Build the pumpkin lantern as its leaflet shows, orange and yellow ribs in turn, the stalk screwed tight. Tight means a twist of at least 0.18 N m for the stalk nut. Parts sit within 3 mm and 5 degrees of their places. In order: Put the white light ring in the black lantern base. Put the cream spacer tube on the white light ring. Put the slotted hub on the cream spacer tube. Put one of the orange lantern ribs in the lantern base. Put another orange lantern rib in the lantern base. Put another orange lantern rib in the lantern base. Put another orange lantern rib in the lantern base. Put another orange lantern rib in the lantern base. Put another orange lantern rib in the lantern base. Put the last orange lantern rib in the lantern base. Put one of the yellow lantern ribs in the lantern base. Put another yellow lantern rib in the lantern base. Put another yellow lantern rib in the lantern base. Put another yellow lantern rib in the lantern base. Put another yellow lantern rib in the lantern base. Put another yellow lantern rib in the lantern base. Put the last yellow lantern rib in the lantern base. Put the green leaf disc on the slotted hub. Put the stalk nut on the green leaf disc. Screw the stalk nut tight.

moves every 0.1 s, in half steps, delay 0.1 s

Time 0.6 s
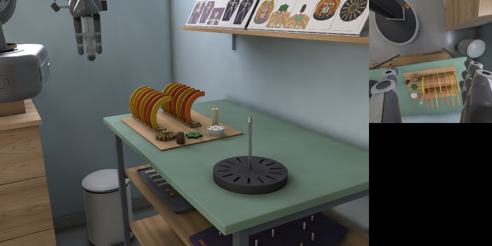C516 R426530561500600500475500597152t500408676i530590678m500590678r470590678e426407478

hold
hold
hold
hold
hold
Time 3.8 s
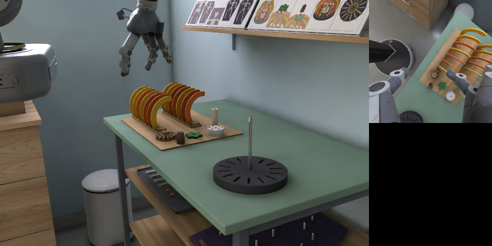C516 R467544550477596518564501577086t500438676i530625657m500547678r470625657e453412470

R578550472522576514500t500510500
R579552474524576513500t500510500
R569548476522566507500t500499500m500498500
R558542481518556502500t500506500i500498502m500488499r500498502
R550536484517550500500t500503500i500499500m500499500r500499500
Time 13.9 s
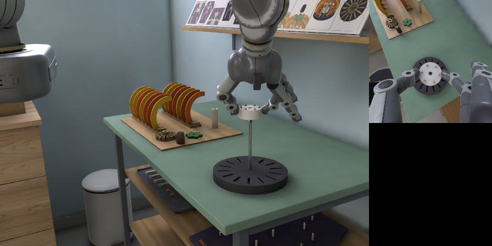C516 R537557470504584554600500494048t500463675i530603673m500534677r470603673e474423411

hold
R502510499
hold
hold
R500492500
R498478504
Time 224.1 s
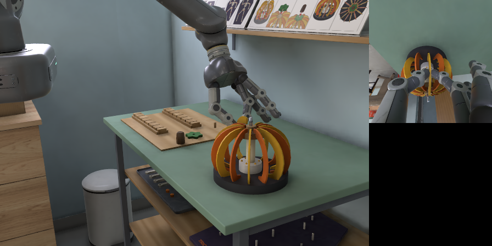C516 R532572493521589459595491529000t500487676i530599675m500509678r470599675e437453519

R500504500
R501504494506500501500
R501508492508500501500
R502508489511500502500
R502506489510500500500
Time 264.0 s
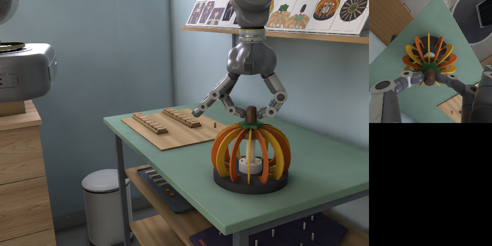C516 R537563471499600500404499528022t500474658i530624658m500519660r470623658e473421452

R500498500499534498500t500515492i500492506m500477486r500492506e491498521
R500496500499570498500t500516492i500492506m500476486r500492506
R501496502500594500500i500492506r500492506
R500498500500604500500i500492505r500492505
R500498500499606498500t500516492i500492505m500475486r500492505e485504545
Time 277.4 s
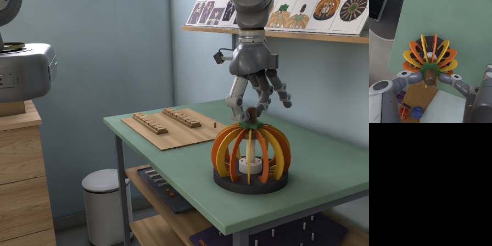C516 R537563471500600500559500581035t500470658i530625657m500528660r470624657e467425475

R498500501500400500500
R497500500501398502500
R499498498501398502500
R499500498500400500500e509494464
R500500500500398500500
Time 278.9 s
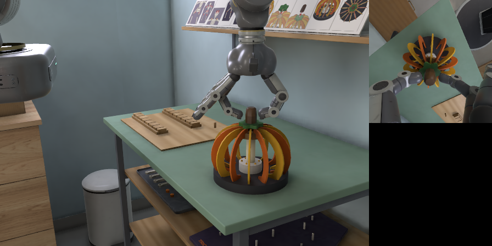C516 R537563471500600499401500517035t500470658i530625657m500528660r470624657e474421449

hold
Rt500505500m500495500
hold
Rm500495500
Rt500503500m500495500
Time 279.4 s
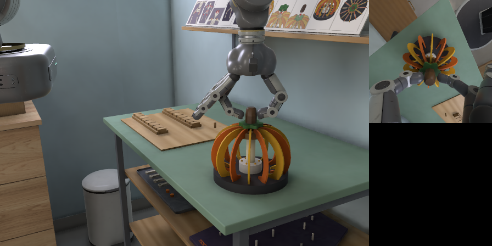C516 R537563471500600500402500517028t500473658i530625657m500524660r470624657e474421449

Rt500498500m500495500
Rt500497500m500495500
Rt500502499i500499501m500496498
Rt500509496i500495504m500487492r500495504
Rt500515493i500493506m500478487r500493506
Rt500515492i500493506m500476485r500492506
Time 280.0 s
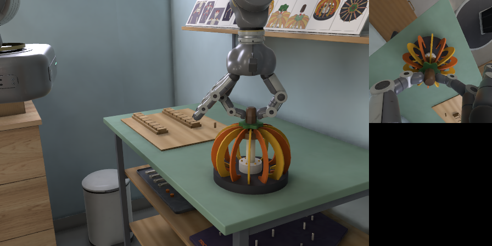C516 R537563471500600500402500517021t500475657i530622660m500519659r470622659e474421449

R500498500500518500500t500516492i500492506m500475486r500492506
R500498500502552499500i500492506r500492506
R500498500502580499500i500492506r500492505
R500500500500596500500i500492505r500492505
R500500500500604500500i500493504r500492505
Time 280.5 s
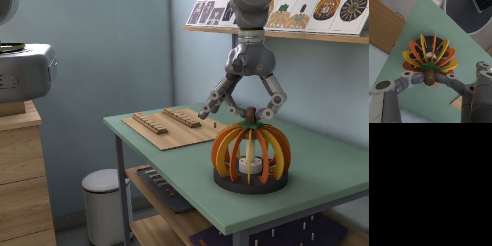C516 R537563471500600500419500558020t500476657i530611668m500519659r470609668e473421452

R500500500500606500500r500492505e487502544
R500500500500606500500i500494503r500492504
R500500500500606500500i500494503r500491504
R500500500500604500500i500494503
R499502498498604501500i500495502
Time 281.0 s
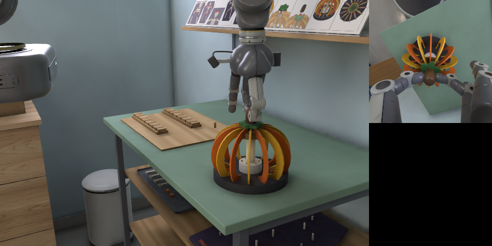C516 R537563472500600501517499598020t500476657i530599674m500519660r470596675e470422464

R499502498498606501500i500495502e486512549
R499502498500606500500
R499502498500604500500
R497502500498604501500
R497502500498604501500e485520552
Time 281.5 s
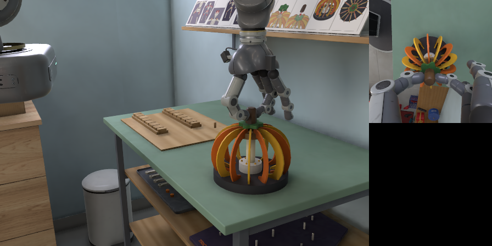C516 R538563471500600501589499546020t500476657i530595676m500519660r470595676e467425474

R497502500498604501500
R497502500498600501500
R497502500500596500500
R496502501500592500500e485526542
R496502501501588502500
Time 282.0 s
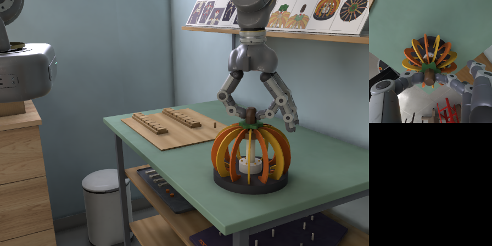C516 R538563471501600500588500453020t500476657i530595676m500519660r470595676e464430486

R496502501501582502500
R496502501498578501500
R497502502498574501500e488532538
R497502502501570502500
R497502502501566502500
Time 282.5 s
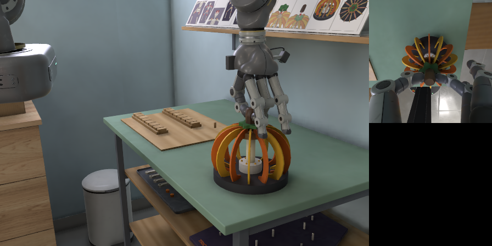C516 R537563471500600500531500405020t500476657i530595676m500519660r470595676e460438496

R497502502501562502500
R497502502500558500500
R497500502500554500500e491526526
R498500501501550502500
R498502501501546502500
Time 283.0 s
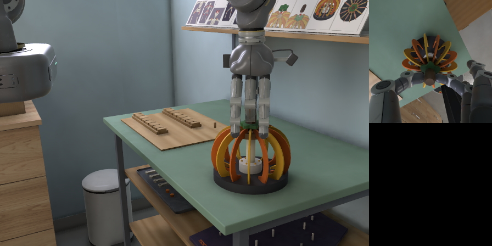C516 R537563471500600500471500404019t500476657i530595676m500519660r470595676e458446504

R500502500500540500500
R498500501500536500500
R498502501500534500500
R500502500500530500500
R502502499500520500500
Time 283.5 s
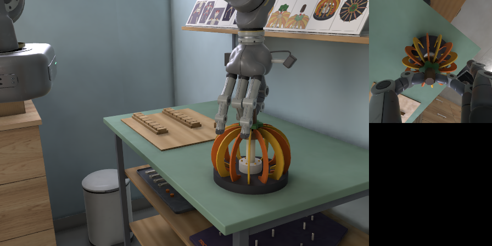C516 R537563471500600500443500418019t500476657i530595676m500519659r470595676e456449507

hold
hold
hold
R503502498500502500500t500508497m500486494
Rt500499500m500499500
Rt500498500m500501500
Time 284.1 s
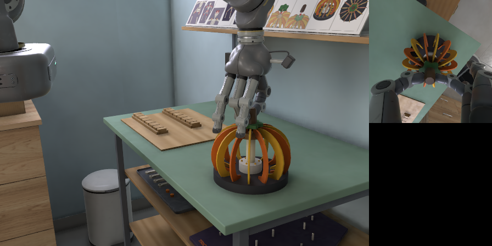C516 R536563471500600500438500422019t500476657i530595676m500519660r470595676e456450508

R503500498t500497500m500502500
R502488499t500497500m500503500
R499472498t500492502i500509496m500508500r500509496
R499466498t500488504i500517491m500518505r500516492
R496466498t500485513i500517490m500523518r500517490
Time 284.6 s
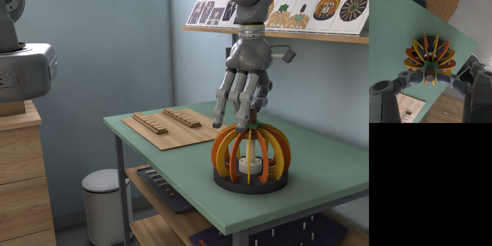C516 R537558471500600500437500422038t500468659i530603672m500529661r470603672e455447507

R485470493t500474517i500516489m500520515r500516489e486482498
R474472487t500471513i500514490m500520509r500514490e479478498
R464470484t500477506i500511492m500519503e473470497
R461468479r500506495e471466493
R465472481i500502498e474470494
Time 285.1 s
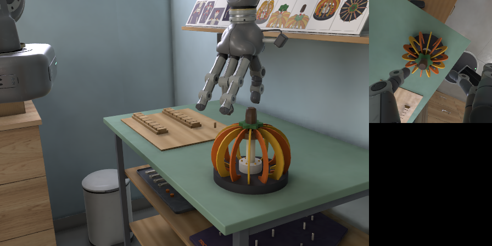C516 R529550467500600500438500422106t500433677i530623658m500563678r470623659e448440506

R471476486501500502500m500503500r500502498e479476495
R480484492i500503497
R488492494t500499500
hold
hold
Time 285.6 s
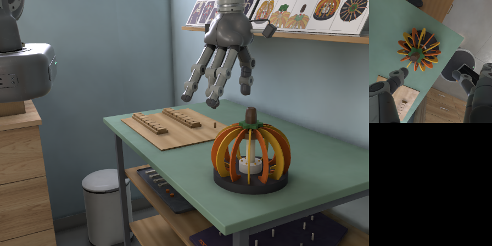C516 R524546465500600501438501422109t500433676i530622659m500565678r470624657e444436506

R500500500
hold
hold
hold
hold
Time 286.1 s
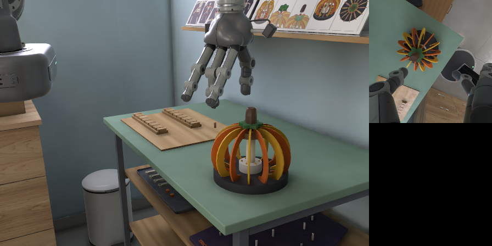C516 R524546465500600501438500422110t500432676i530622659m500565678r470624657e444436505

hold
hold
hold
hold
hold
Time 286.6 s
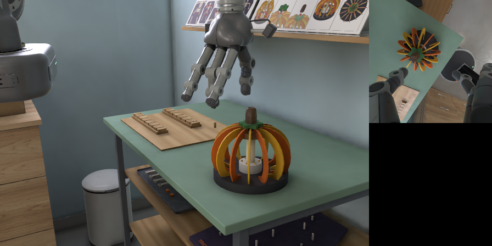C516 R524546465500600501438500422110t500432676i530622659m500565678r470624657e445436505

done
